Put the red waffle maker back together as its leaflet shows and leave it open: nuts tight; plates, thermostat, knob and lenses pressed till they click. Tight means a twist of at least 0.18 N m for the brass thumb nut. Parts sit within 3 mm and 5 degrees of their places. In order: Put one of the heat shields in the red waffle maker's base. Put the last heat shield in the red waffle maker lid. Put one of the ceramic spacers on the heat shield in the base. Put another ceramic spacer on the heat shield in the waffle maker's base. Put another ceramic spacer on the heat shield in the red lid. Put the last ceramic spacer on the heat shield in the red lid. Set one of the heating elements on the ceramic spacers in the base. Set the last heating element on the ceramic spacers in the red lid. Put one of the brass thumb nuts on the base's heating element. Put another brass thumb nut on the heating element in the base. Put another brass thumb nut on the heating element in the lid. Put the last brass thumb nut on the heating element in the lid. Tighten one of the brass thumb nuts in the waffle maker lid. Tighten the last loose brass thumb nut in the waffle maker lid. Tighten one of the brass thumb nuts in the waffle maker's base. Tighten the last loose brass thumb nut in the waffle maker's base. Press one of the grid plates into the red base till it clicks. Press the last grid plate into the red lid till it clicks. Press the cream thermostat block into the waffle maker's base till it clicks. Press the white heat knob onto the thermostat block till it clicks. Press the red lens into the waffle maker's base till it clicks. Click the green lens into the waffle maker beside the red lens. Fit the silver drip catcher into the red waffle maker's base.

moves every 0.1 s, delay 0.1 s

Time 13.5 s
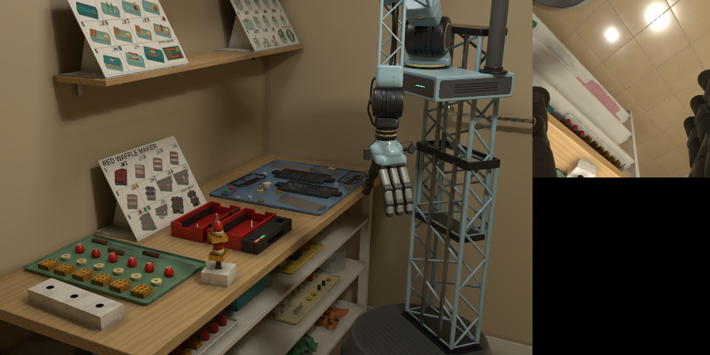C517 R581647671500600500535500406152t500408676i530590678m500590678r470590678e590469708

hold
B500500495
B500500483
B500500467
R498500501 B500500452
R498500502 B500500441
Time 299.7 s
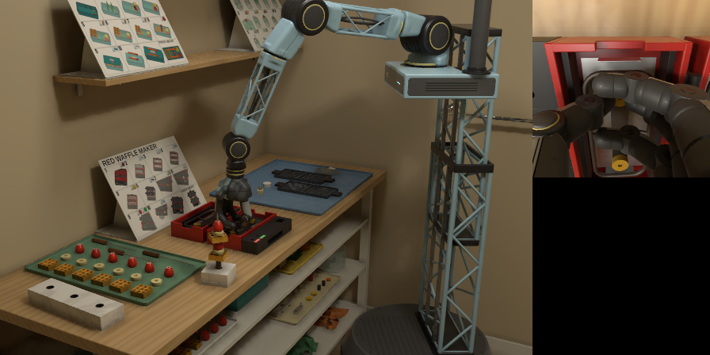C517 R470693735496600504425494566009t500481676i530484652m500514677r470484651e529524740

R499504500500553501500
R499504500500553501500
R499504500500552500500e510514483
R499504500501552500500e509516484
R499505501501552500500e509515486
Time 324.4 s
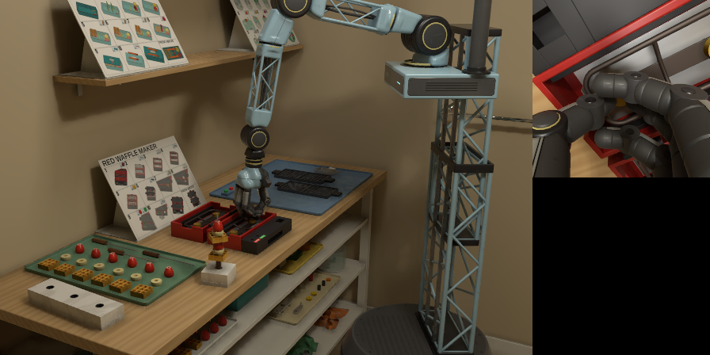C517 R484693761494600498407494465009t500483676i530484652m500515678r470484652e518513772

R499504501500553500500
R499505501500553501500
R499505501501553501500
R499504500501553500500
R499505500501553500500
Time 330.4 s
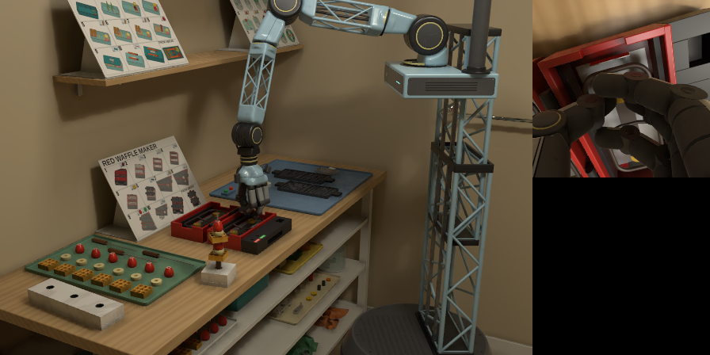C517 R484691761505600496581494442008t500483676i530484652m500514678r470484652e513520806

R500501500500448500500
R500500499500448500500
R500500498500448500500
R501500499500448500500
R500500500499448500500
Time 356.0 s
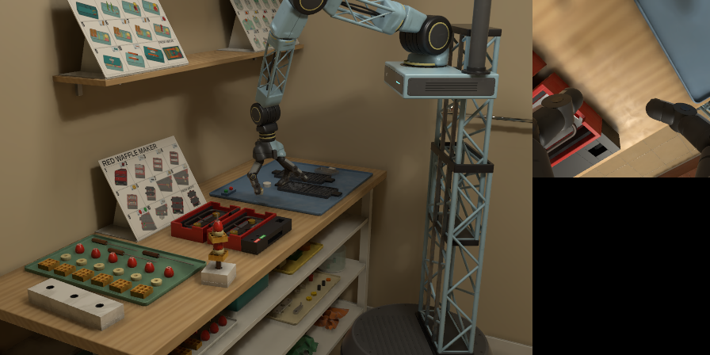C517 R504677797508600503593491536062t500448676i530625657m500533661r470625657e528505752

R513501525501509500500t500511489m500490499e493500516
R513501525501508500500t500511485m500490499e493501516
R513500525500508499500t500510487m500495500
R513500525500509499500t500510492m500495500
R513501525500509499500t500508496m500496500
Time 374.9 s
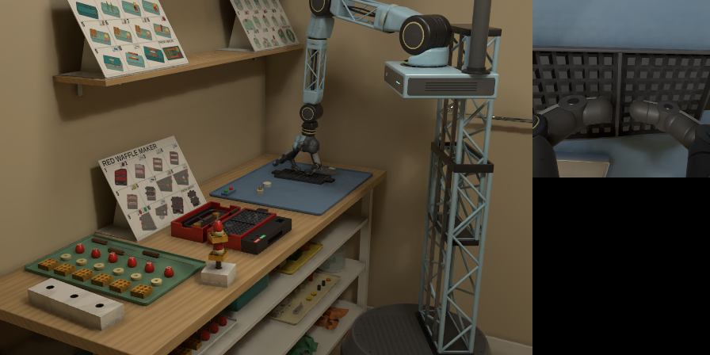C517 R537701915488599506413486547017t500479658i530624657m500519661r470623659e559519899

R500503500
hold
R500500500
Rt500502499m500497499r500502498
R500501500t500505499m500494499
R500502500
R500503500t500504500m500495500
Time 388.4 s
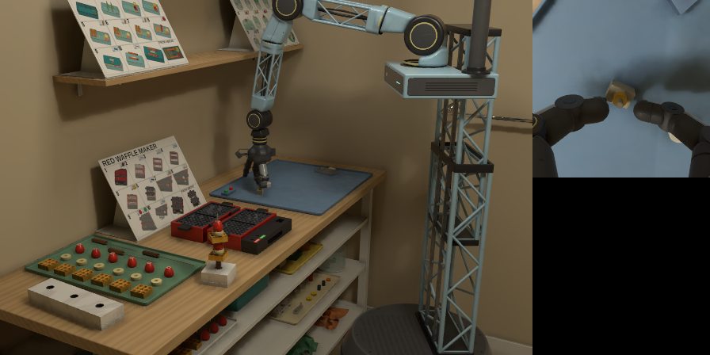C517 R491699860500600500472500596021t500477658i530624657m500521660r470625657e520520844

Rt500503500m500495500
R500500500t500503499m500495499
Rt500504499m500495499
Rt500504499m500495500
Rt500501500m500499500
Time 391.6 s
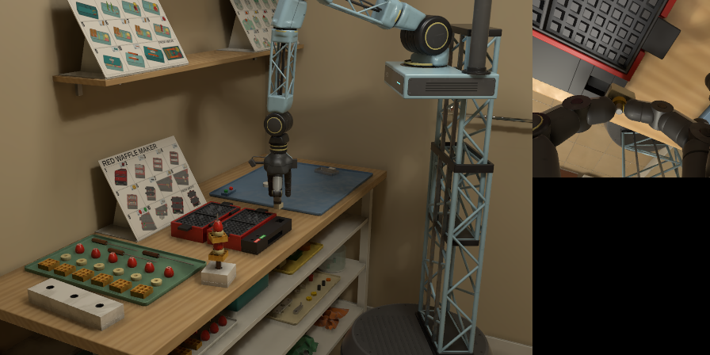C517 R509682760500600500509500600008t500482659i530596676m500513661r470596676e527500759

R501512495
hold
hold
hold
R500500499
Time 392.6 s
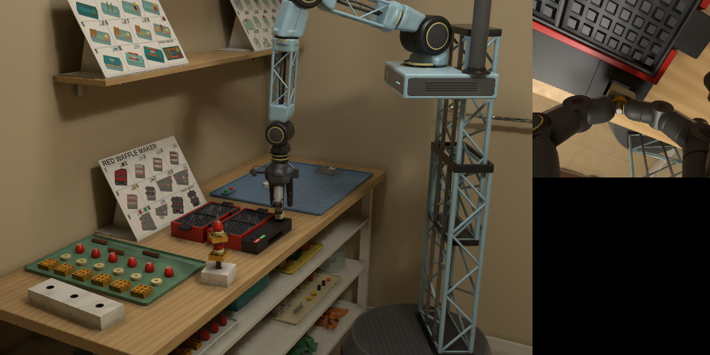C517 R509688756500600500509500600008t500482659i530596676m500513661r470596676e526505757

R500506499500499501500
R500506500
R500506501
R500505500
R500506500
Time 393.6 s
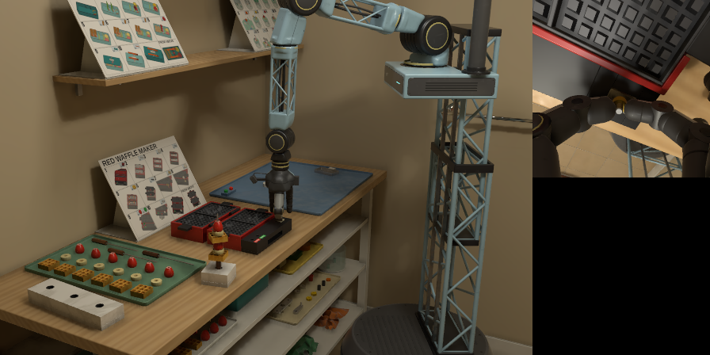C517 R509694756499600500508500600008t500482659i530596676m500513661r470596676e524510758

R500508500
R500509500
hold
R500500500
hold
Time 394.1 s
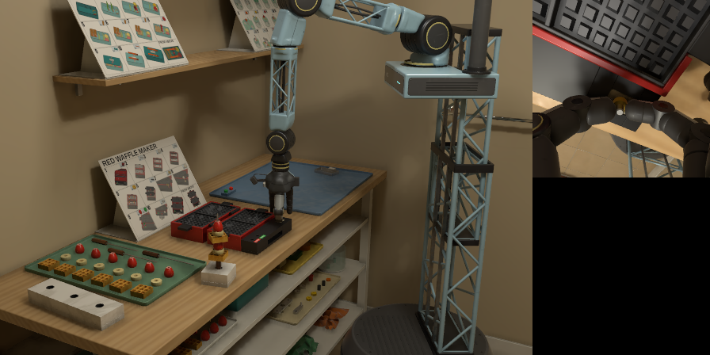C517 R509694756499600500508500600008t500482658i530596676m500514660r470596676e523511759

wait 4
Rt500508495m500487493r500499500
R500500500t500501499m500498499r500499500
Rt500499500m500501500r500501500
R500499500r500501500
R500497500t500498500m500502500
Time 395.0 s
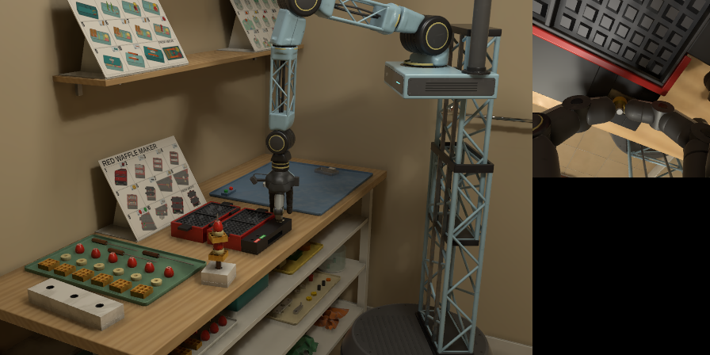C517 R509694756499600500508500600009t500482658i530596676m500514661r470596676e523511758

R500494500i500502499m500502500r500501499
R500488500t500495500i500515492m500505500r500515492
R500482500t500493500i500520488m500508500r500517490
R500480500t500495500i500520487r500516490
R500482500i500514490r500513491
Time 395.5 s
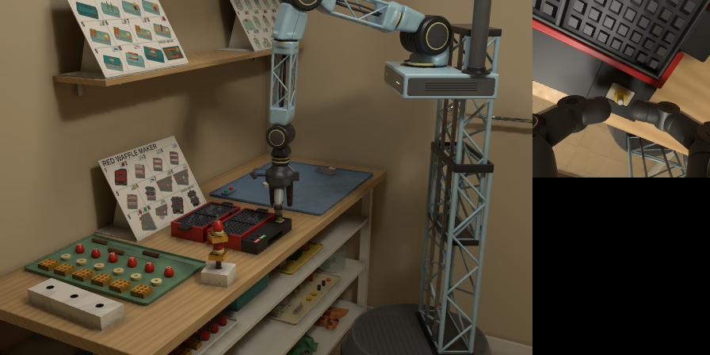C517 R509687756499600500508500600022t500476658i530614666m500521661r470612667e526504758

R500489500t500499499i500510492r500512491
Rr500509493
R500500500i500502498
Ri500504496r500502498
hold
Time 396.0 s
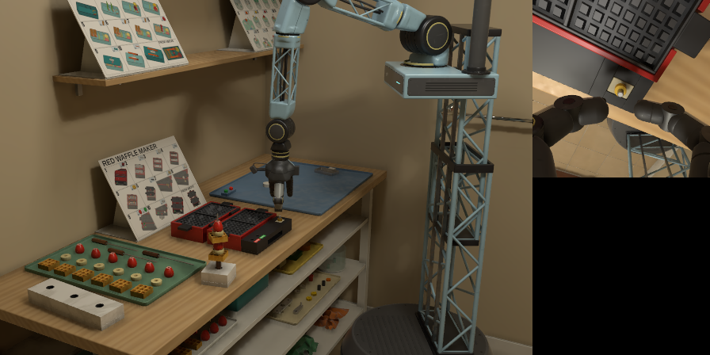C517 R509685756499600500508500600025t500475657i530622660m500523661r470624658e527502757

hold
R500491505t500497500m500503499
R499483513t500493500m500507499
R497483531t500490501i500505496m500510500
R496490548501500499500t500491501
R495497561501501499500i500503497m500505500
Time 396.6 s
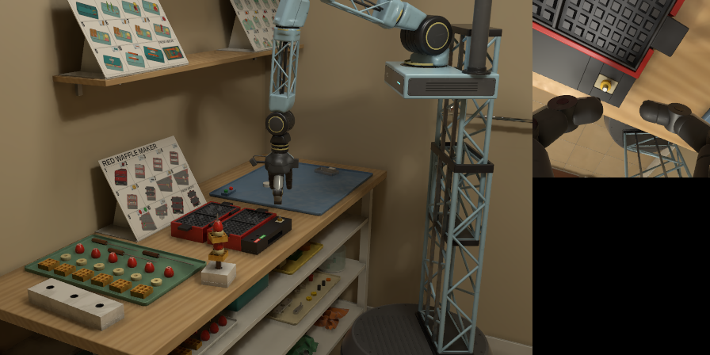C517 R508679767499600501508499600042t500467658i530624657m500532660r470624657e526496766

R494500565501501499500t500497500
R494502567501501500500i500499500
R495502566502500500500
R495502566
R495502565i500501500
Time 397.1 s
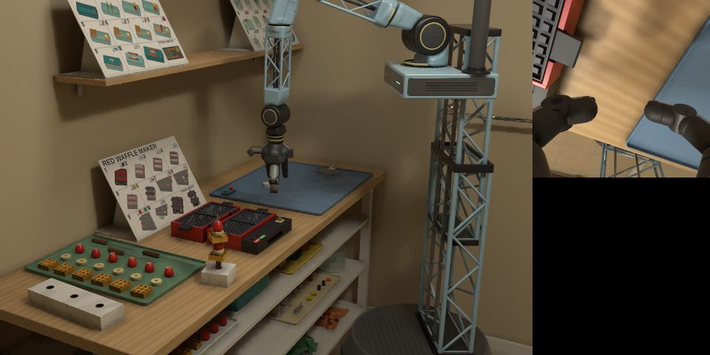C517 R505680800500600503508497600047t500464658i530624657m500534660r470624657e520496793

R494502567501501500500i500500501
R494502567502501500500i500500501
R495502566
R495502565502501499500
R494501566i500501499
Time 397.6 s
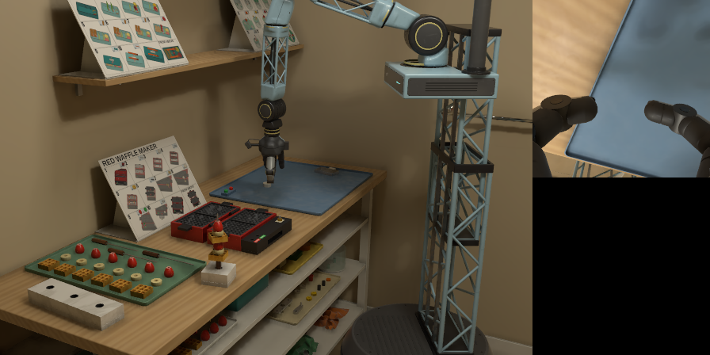C517 R502681834500600505509495599047t500464658i530623658m500534660r470624657e519499817

R494502566
R495503566501500500500
R495505566502500500500
R494509565
R495515561502501500500
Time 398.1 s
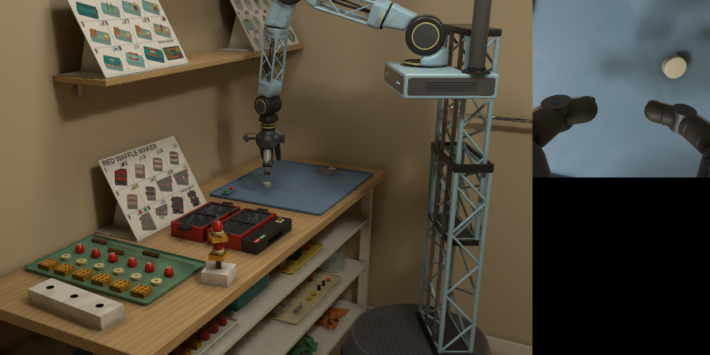C517 R499683868501600507509493599047t500464658i530623658m500534660r470624657e522504837

R496524553
R497532539
R498532521
R499526507
R500514499
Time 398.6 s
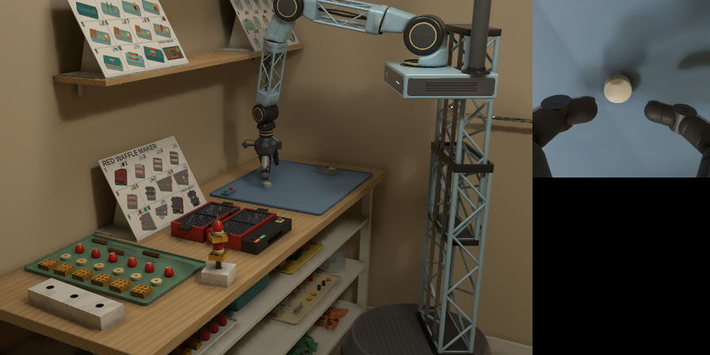C517 R498697886502600508511492599047t500464658i530623658m500534660r470624657e521520848

hold
hold
hold
R500506500t500501500m500498500
R500513500t500504500m500495500
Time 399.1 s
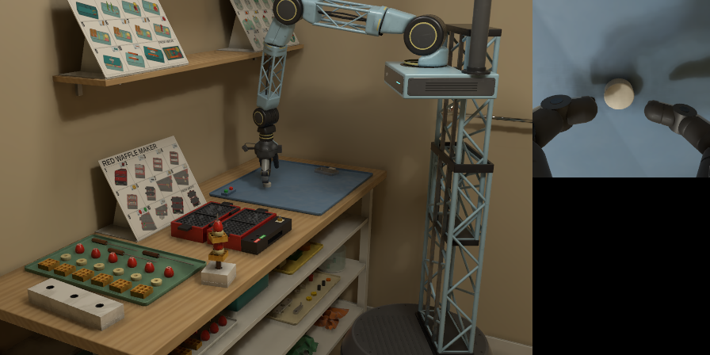C517 R498699885501600508511492599046t500464658i530623658m500534660r470624657e521521849

R500516500
R499513501m500495500
R500508500t500505500m500495500
R500503500t500505500m500495500
Rm500495500
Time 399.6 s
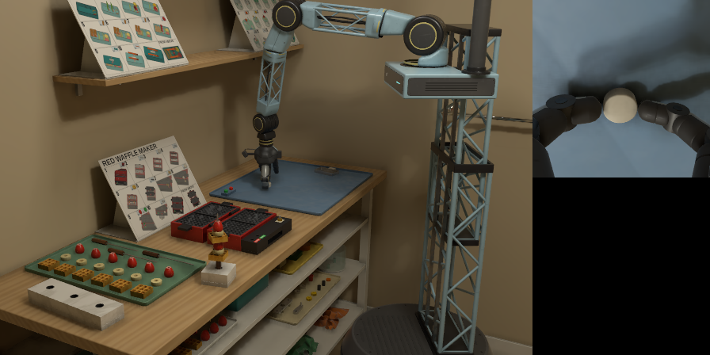C517 R498704885501600508511492599033t500470658i530623658m500526660r470624657e521527849

Rt500499500m500499500
Rt500504497i500499500m500492496r500497502
Rt500509495i500496503m500483491r500493506
Rt500514493i500493506m500478488r500492506
Ri500494505m500480490r500492506
Rt500515494i500495504m500479490r500492506
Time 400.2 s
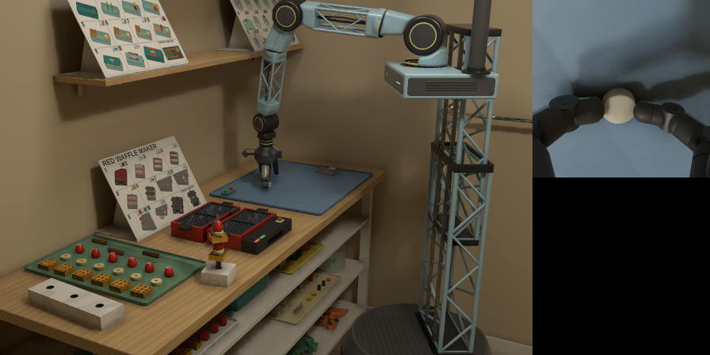C517 R498704885501600508511492599028t500471657i530615665m500522658r470617663e521527849

Ri500495503r500492505
R500500500i500496503r500492505
R500499500i500497502r500492505
R500496500i500495503r500492505
R500486500i500498501m500478489r500492505
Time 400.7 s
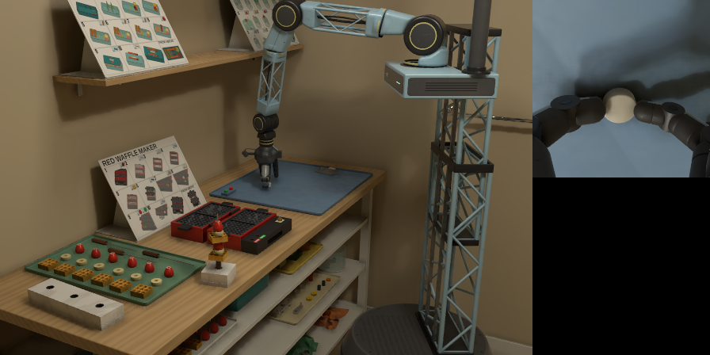C517 R498704885501600508511491599027t500473657i530609670m500523659r470605671e521526849

R500476498i500498501r500492504
R501467485i500497502
R503465468
R504470450r500497501
R505480440
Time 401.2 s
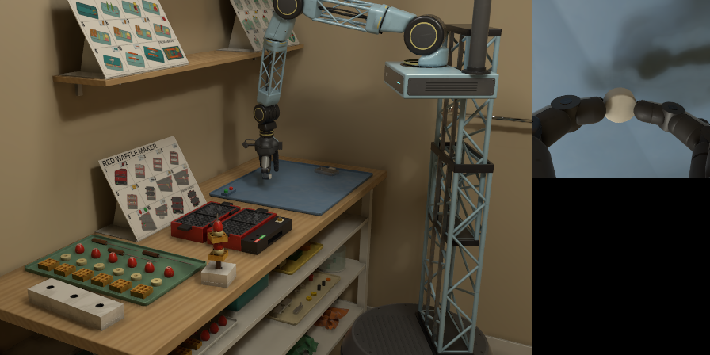C517 R499690877501600508511492599027t500473657i530604673m500523660r470596676e521510841

R505489436i500501499
R505494435
R506496434500499500500i500500499
R506497433i500498501
R506498434i500496502
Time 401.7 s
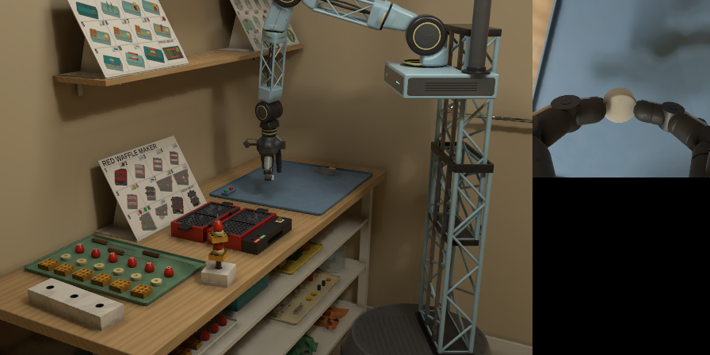C517 R501685844500600509510491599027t500473657i530603673m500523660r470594676e518503817

R505498435i500495503
R506498435500500499500
R505498434
R506499434
R506498434
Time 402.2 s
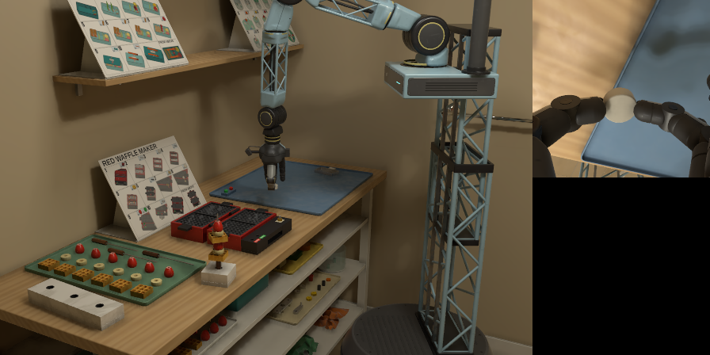C517 R504684810501600509510491599027t500473658i530598676m500523660r470594676e518502788

R506498435
R505498434
R505499434
R505498435e523501439
R506499439e524502444
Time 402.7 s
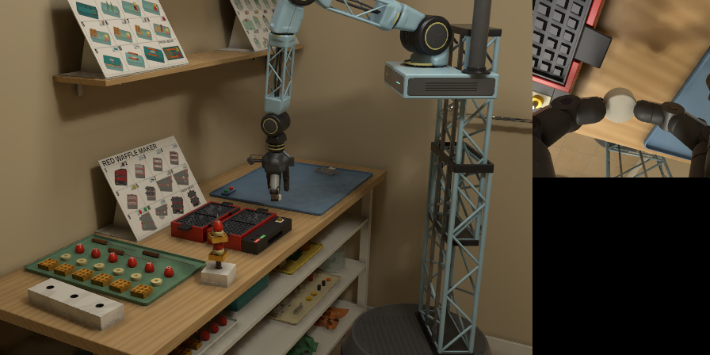C517 R507683777501600509510491599027t500473658i530598676m500523660r470594676e527502756

R505501446
R504507462
R501511478
R500509492
hold
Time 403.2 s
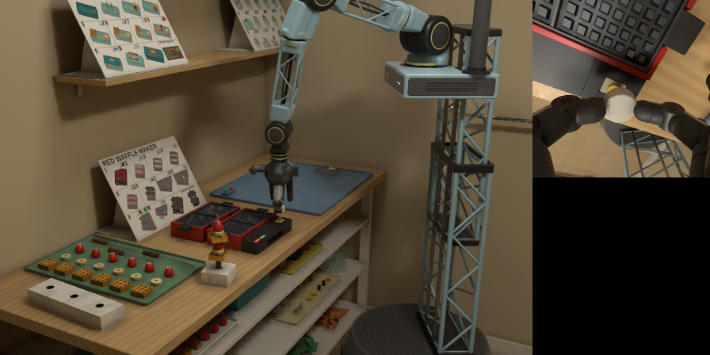C517 R509686756501600509510491599027t500473658i530598676m500523660r470594676e534506739

hold
hold
hold
hold
R500500501
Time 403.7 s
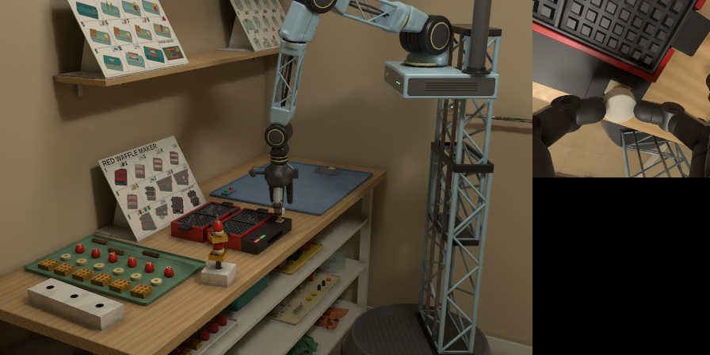C517 R509686756501600509510491599027t500473658i530598676m500523660r470594676e534506740

hold
hold
hold
R501501500501500501500
R501503500502500501500
R500505500502500500500
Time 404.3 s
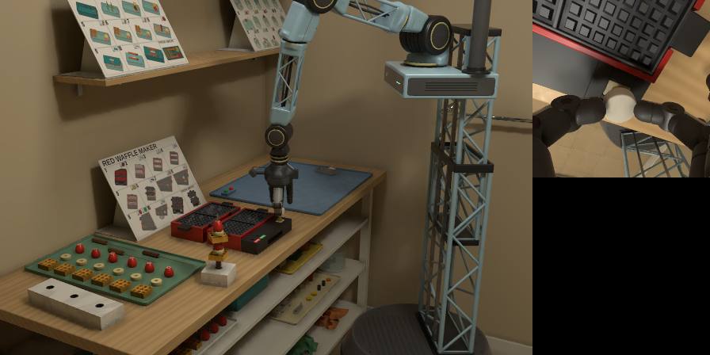C517 R509687756501600510510490599027t500473658i530598676m500523660r470594676e535507738

R499506499503500500500
R500506500
R501506500
R500505500
R499506500
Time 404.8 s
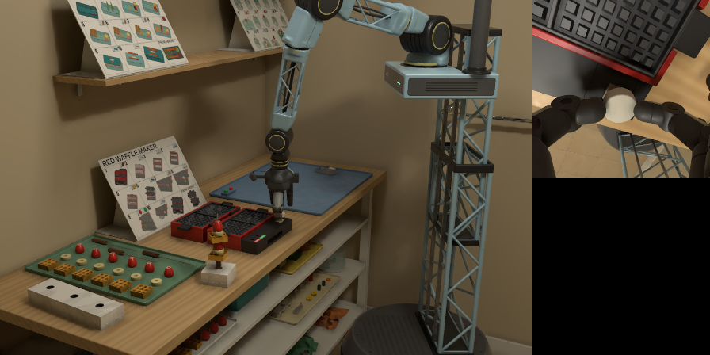C517 R509690756501599512510488599027t500473658i530598676m500523660r470594676e536511734

R499506500
R499506500
R499506501
R500508501
R500508501
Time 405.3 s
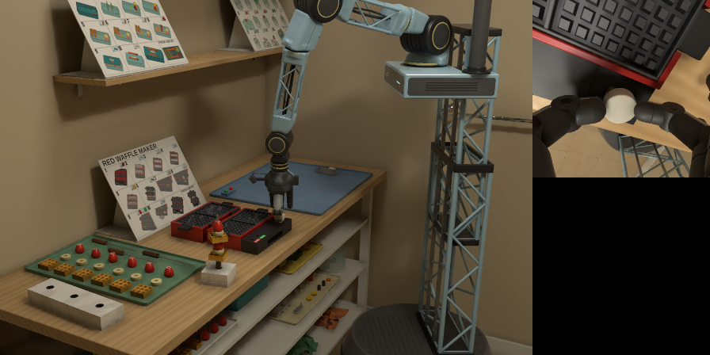C517 R509692756500599512510488599027t500473657i530598676m500523659r470594676e536512734

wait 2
Rt500509496m500483493
R499506501t500503499m500495499
R499505501t500499500m500500501
R499504500
R499502500t500499500m500501501
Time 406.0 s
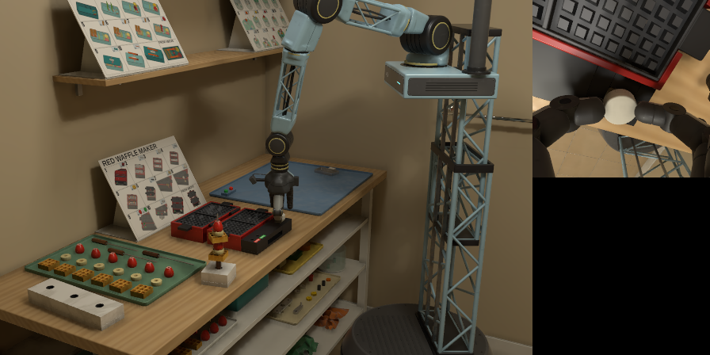C517 R509692756501599513510487599029t500471657i530598676m500524658r470594676e536513734

R500499501t500499500m500501501
R500492501t500497500m500504501
R500485500t500494501i500510494m500508502r500511494
R500481500t500494501i500515491r500520489
R500483500t500497501i500516490m500504501r500520489
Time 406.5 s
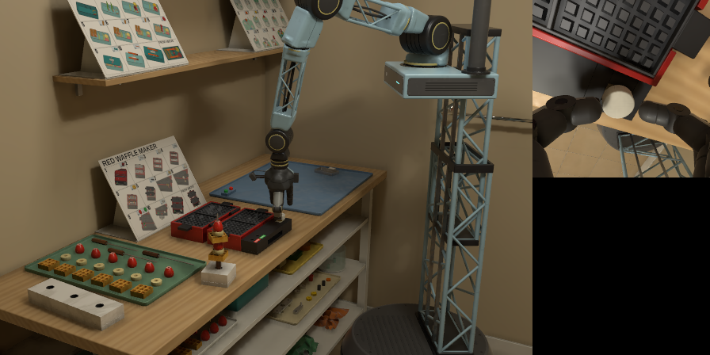C517 R509687756500599512510488599041t500466657i530606671m500530660r470604671e537508734

R500490501i500514490r500514491
Rt500501500i500512491r500511491
Ri500509492r500508493
Rr500506495
R500498501t500503500i500503497m500499500r500504497
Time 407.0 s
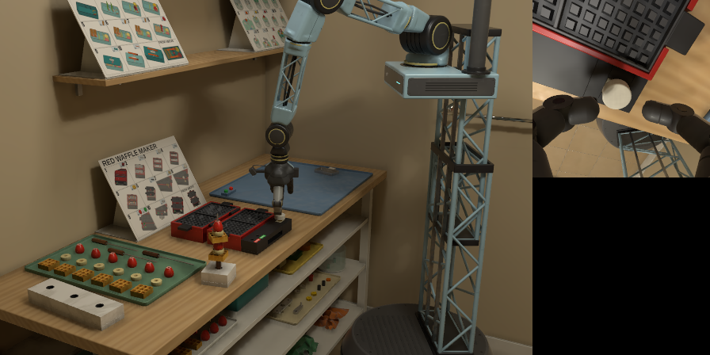C517 R509685756501599512510488599042t500466658i530623658m500531660r470623658e538506734

R498491504500499500500t500506500m500495500
R495484511500497500500
R487485528499493500500t500501500m500499500
R480491545498489500500t500503499i500498502m500494498r500498502
R476497556498488499500t500499500i500501500m500499500r500499500e470494558
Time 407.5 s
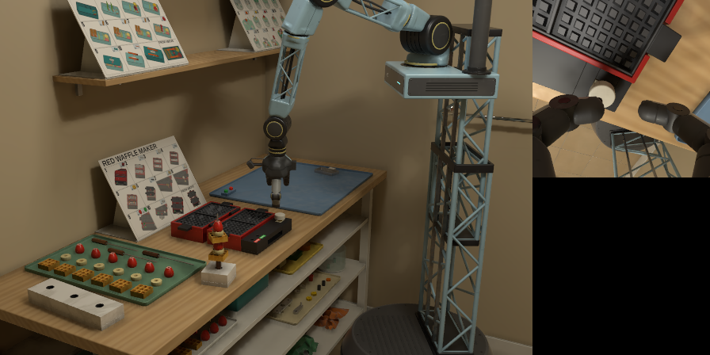C517 R504679766499599512501488599033t500471657i530624657m500527659r470625657e534500745

R476500557498487499500m500499500e473499557
R476501556498487500500t500505498i500497503m500492497r500498502
R475502558498486500500t500501501i500500499m500500501r500503497
R473502561498486499500i500500499
R473502561498486499500t500499501i500502498r500505496
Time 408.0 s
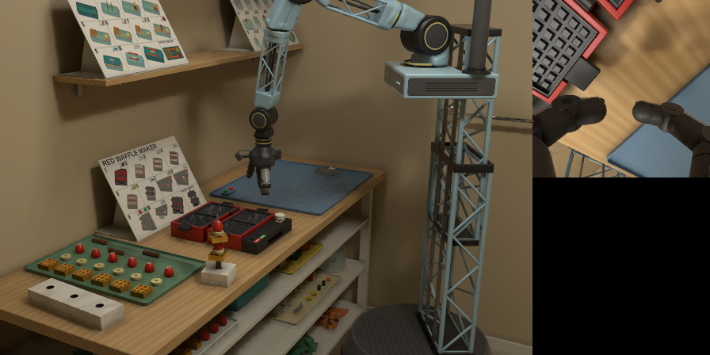C517 R491680796498600508476492597028t500472658i530621660m500524659r470621661e521501775

R474502560498486500500i500503497
R474502561497486500500i500503497
R473502562497486499500i500505496r500501499
R472502562498486499500
R473502560498486499500i500505496
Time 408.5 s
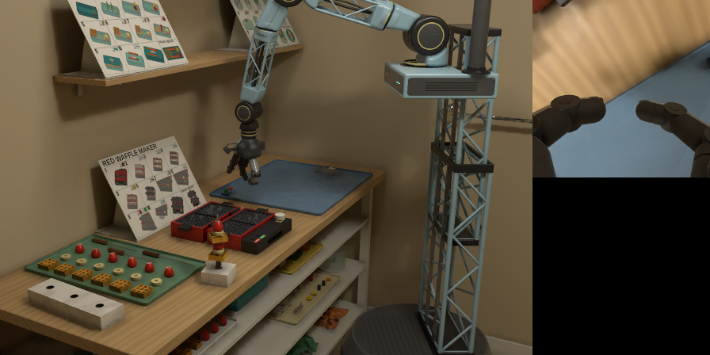C517 R477681827498600504452496588030t500472658i530622659m500525660r470625657e517505807

R474503561498486499500
R473505562498486500500
R473508561498486500500
R476516554499487499500
R480525545499489499500
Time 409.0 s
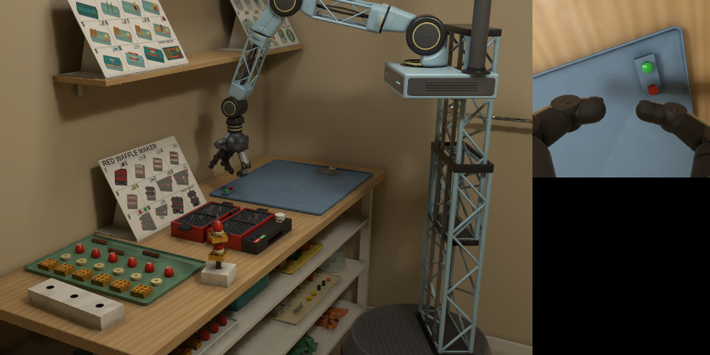C517 R464685858500600500432500573030t500472658i530625657m500525660r470625657e517517832

R487529529500493500500
R494526513
R499517501
hold
hold
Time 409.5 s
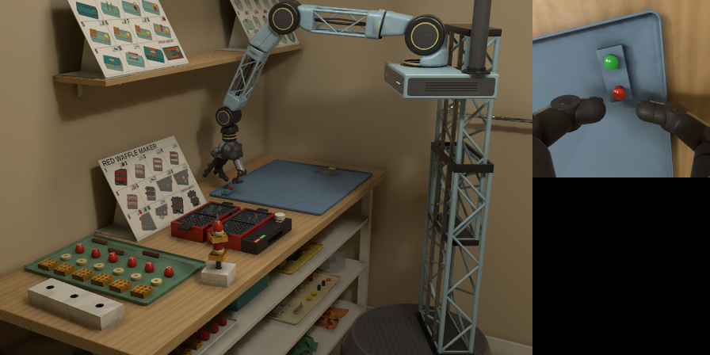C517 R460695865501600500427500569030t500472658i530625657m500525660r470625657e516530838

R500500500
hold
hold
hold
R500499499
hold
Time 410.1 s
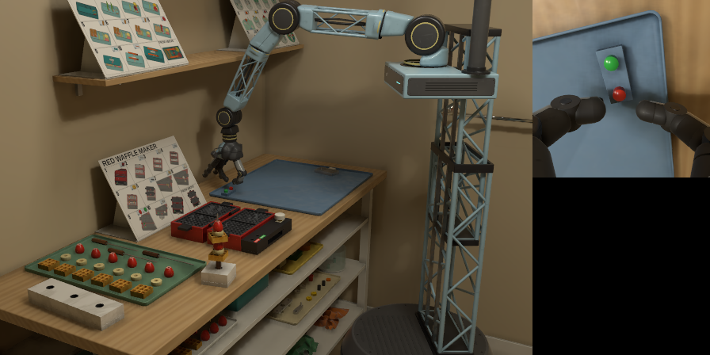C517 R460695865500600500427500569030t500472658i530625657m500525660r470625657e516529838

R500500499
hold
hold
R500506500t500503500m500497500
R500512500t500505500m500495500
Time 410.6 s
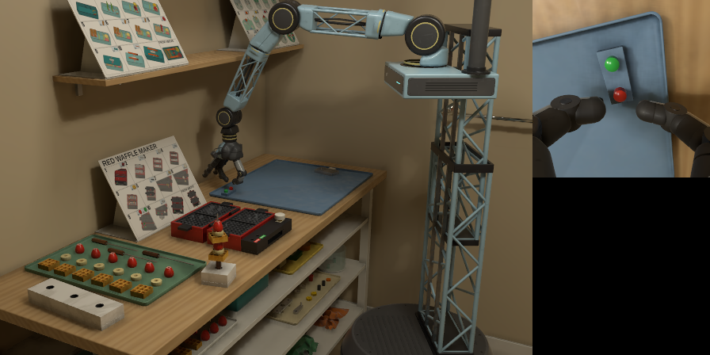C517 R460696865500600500427500569029t500473658i530625657m500525660r470625657e516530838

R500516500m500495500
R500514500t500504500m500495500
R500509500t500503500m500495500
Rt500503500m500495500
Rt500503500m500495500
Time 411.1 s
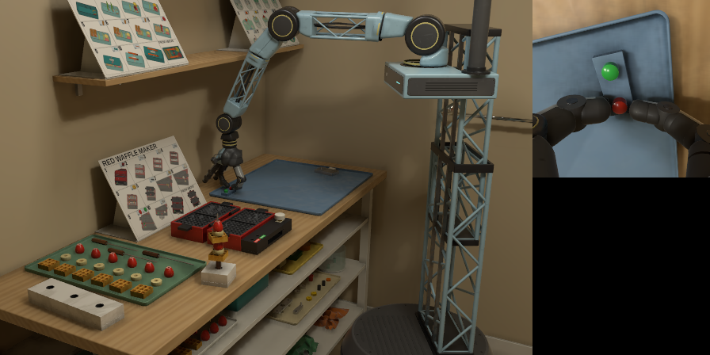C517 R460702865500600500427500569015t500478658i530625657m500517660r470625657e516535838

Rt500504500m500495500
Rt500504500m500495500
Rt500501500m500495500
Rt500502498i500498502m500495497r500498502
Ri500496503r500496504
Rt500505498i500496504m500494497
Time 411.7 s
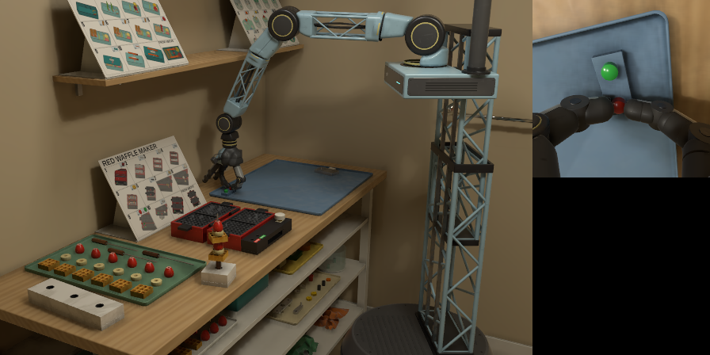C517 R460701865500600500427500569009t500480658i530624657m500512660r470624658e516535838

Ri500496503r500497503
Rt500505498i500494505m500493497r500497502
R500499500
R500496500t500505497i500494504m500491495r500498502
R500492500
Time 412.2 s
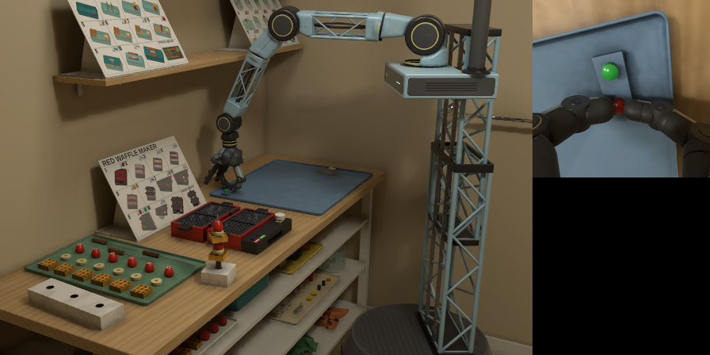C517 R460701865500600500427500569008t500481658i530616664m500513660r470615665e516535838

R500488500t500506497i500496503m500490495r500501499
R500481500t500507496i500495503m500489494
R500473498i500494504r500498501
R502463488499497500500t500508496i500495503m500488493r500496503
R504456475499494500500i500496503m500487493r500494504
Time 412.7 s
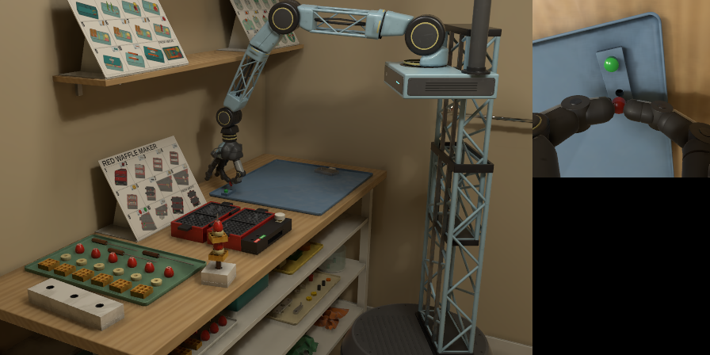C517 R460692864500600500427499569008t500481658i530608669m500512660r470614665e517523837

R507461458500491500500t500509495i500496502m500486492r500494504
R509473444500488499500i500495502m500485492
R510486435500486499500t500510495i500496502m500485491r500495503
R511492434500485499500t500510494i500497502m500484490r500495503
R512496433500485499500t500511494i500497502m500483490r500495503
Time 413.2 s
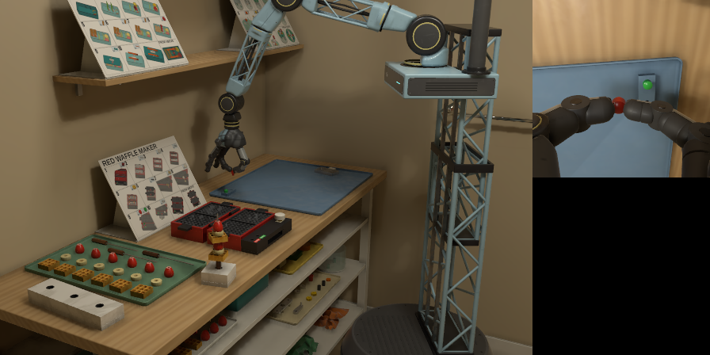C517 R464677839499600500415499553008t500481659i530602672m500512661r470607670e517506821

R511498432500485499500i500496502m500483489r500495503
R511500432500485499500t500512493i500496502m500482489r500495502
R511501433500485499500
R511500434500485499500i500497501r500496502
R512500433500485500500i500497501r500495502
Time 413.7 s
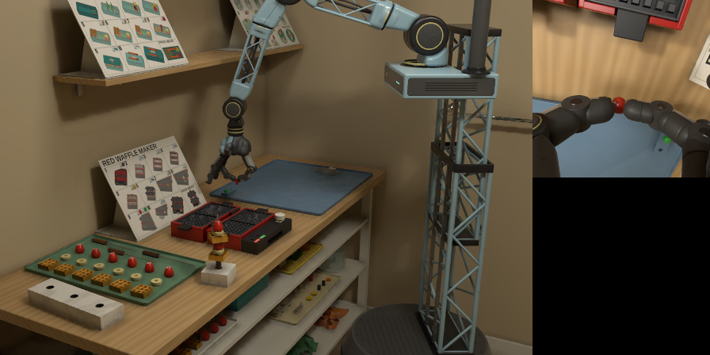C517 R470677805500600500404500529008t500481659i530597675m500512661r470599674e517503799

R511499433500485500500
R512500433499486500500
R511500433499486500500
R512500434500485500500
R511500433500485500500
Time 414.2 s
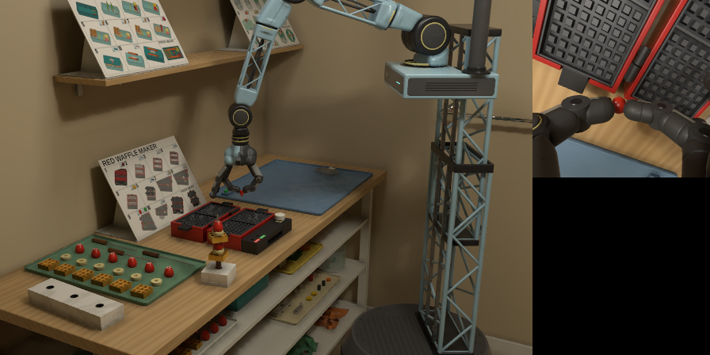C517 R476677771500600500400500503008t500481659i530595676m500512661r470594676e521502776

R512500433500485500500
R511500433500485500500
R511500434500485500500
R511502433500485500500
R512505435500486500500
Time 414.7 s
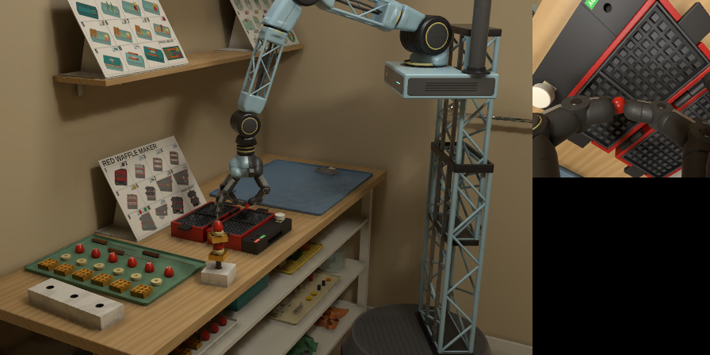C517 R481677737500600500403500476008t500481658i530595676m500512661r470594676e527504754

R511513441499487500500
R509521451499489500500
R505525470500493500500
R502523488
R501514499
